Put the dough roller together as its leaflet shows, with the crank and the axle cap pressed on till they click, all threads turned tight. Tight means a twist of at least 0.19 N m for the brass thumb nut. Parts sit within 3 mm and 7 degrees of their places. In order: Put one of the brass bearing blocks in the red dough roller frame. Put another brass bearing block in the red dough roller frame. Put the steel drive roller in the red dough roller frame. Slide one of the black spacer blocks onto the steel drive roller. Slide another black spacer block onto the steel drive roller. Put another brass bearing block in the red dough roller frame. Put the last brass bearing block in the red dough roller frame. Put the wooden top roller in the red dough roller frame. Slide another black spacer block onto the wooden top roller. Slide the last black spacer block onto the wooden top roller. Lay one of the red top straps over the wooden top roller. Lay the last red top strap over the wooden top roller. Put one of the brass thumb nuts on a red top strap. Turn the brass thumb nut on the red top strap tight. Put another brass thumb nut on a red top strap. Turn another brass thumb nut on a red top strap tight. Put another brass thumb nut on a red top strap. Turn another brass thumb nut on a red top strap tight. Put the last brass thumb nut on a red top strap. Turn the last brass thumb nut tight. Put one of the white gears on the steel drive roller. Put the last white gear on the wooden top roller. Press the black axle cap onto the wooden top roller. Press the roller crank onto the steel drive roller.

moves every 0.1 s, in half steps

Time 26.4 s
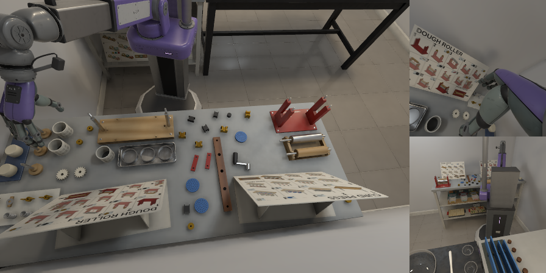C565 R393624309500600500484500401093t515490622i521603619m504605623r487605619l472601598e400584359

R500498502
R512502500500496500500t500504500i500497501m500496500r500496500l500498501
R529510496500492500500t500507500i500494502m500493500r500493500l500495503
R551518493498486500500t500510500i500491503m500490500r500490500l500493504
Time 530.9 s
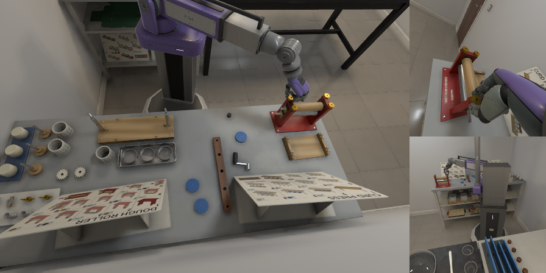C565 R602668378499600501585501447016t515531622i523561622m506563622r492530572l483530563e556619405

R497498495498624500500t502513496i499495499m500497499r500499496
R497498494498624500500t502511496i499496499m500498499r500499496
R495498495498624502500i499497499r500499496l500501499
R495498495498622502500t501511496r500500496l500501499
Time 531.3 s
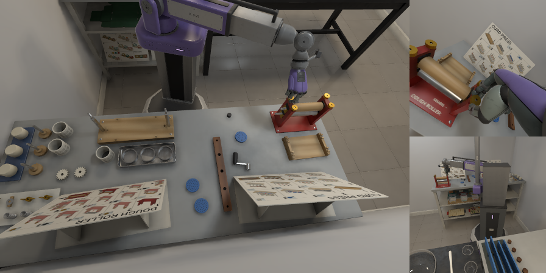C565 R601668377501600501502501400018t515529622i524561623m506563622r492528567l484530558e573619415

R495498495498626502500t501515495i499495499m500497499l500501499
R492498497499620504500t502520493i499493498m500495498
R492496497501602504500t503522492i499493498m500494498r499500497
R494496497502576502500t503521492
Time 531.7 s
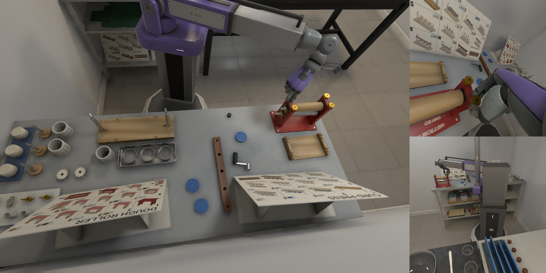C565 R601668377501600499433500426017t515529622i524560622m506563621r492528565l483531557e594619410

R494496497502546502500t504525490i498491497m499493497
Rt504527489i498490497m499492497
Rt505528488i498489497m499490496
hold
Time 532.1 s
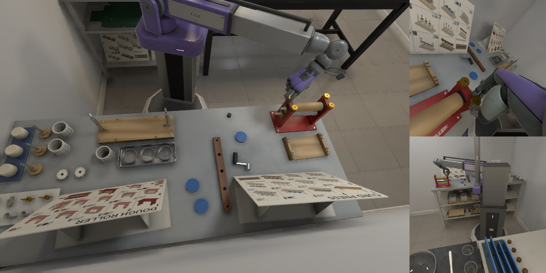C565 R601668377500600499415500447016t514530622i523560622m506562621r492528564l483531557e599619406

Rt505526490m500491497
R492496499502496500500t502513496i499495499m500496499r500500499
R492498501502490500500t499500500i500501500m500501500r501500500l501500500
R494498501502476502500t499500500r499500500l500500499
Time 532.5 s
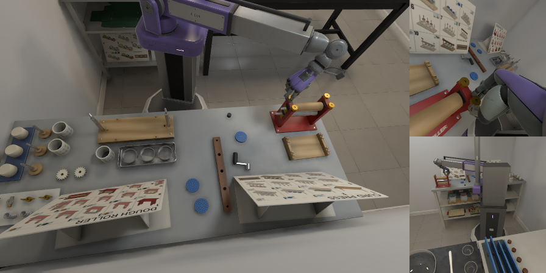C565 R601668377501600499417500444018t515528622i523560622m505562622r492528565l483531557e598619406

R496498501502458502500t499501499i500501500m500502500r499500500l499500500
R496498501502434500500t499501499i500501500m500502500l500500501
R498498500500412500500t499501499i500502500m500502500
R498500502500398500500t498499499i500504500m500504500l501500500
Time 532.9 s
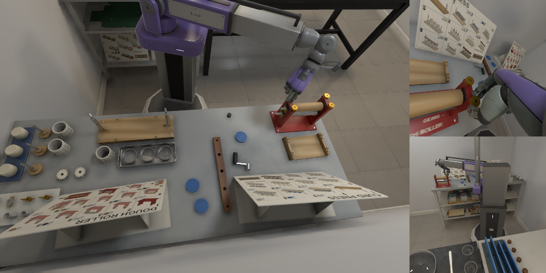C565 R601668376500600500448500415022t516525622i523561623m505564622r491528565l482531557e589619413

R498500502500390500500t498499499i500504500m500502500r500500499
R498498502500388500500
R498498502500390500500t500499500i500503500r500500503l500500503
R497498504500390500500
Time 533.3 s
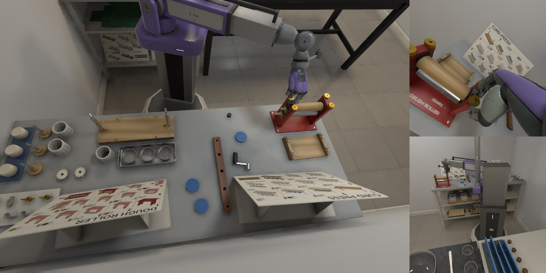C565 R601668377499600500523500403027t514524621i523566623m505567622r492528566l483531557e569619414

R498498502500390498500t501500500i500502500m500501500r500500503l500500506
R498498502500390498500t501501500i500502500m501502501r500501503l500501505
R498498502500390498500m501502501r500501503l501500506
R498498502502392498500r500501503l500501508
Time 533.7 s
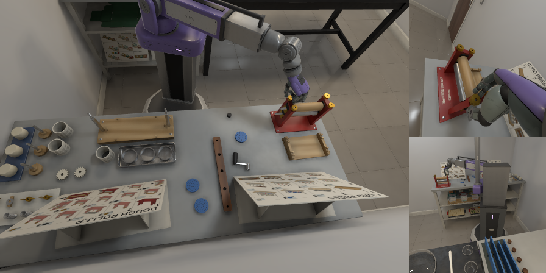C565 R601668377499600499579501438028t515525622i523568623m506568622r492529570l482531562e556619404

R496498501502390498500i500501500m500501500r500501503
R496496501502400498500m500501500r500501503
R498496502502420498500r500501503
R498496500502446498500r500501503l500501502
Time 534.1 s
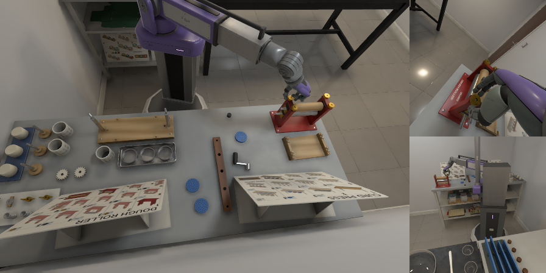C565 R601668378499600499599501511029t515525622i523569623m506569623r492531576l482531569e555619388

R498496500502474498500l500501502
hold
R498498502
hold
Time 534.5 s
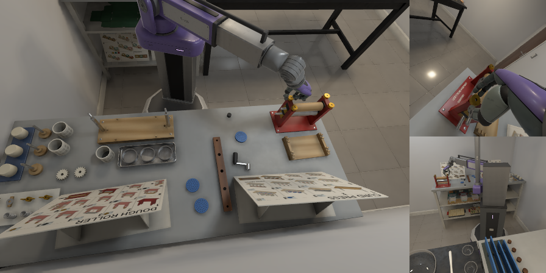C565 R601668378500600499597500522029t515525622i523569623m506569623r492531578l481532570e556619384

R498498502500498500500t500501500i500501500m500499500
R498498502500488500500t500504500i500498500m500496500
R498498502500476500500
R498500500500472500500t500504500m500496500
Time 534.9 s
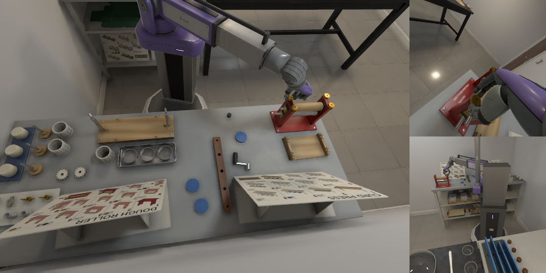C565 R601668378500600499594501533024t515528622i523568623m506566623r492531578l482532570e557619383

R498498500500476500500t500499500i500498500m500497500
R500498500500498500500t500498500i500498500
R500498500500524500500i500497500m500501500
R498498502500552500500m500501500
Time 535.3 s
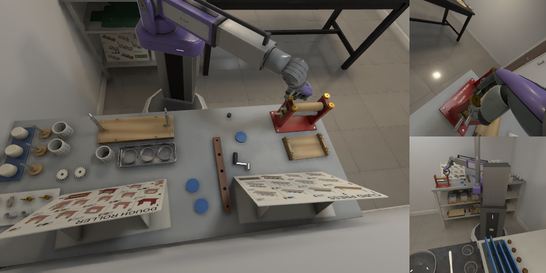C565 R601668377500600499596501528024t515526622i523565623m506565623r492531578l482532570e557619382

R498498500500572498500t500504499i500501500m500498499
R498498500500586498500t501514496i500497499m500493498r500499497l501500498
R500498500500594500500t500502500i500499500m500499500r499500500l501500500
R500496500498596500500t501505499i500499500m500497499r500500499
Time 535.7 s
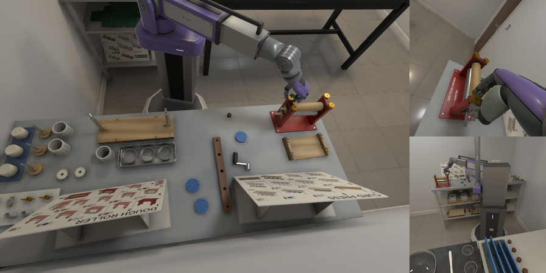C565 R601668377499600501595501467020t514529621i523564622m507564623r491531577l482532570e554619395

R500496500496594499500t502514496i499494499m499492497r500499497l501500498
R498496500496596499500t504524491i499489497m499488495r500499496l502499496
R498496500498596498500r500499496
R498496500498596500500t504523491i498488497m500490496r500499496l502499496
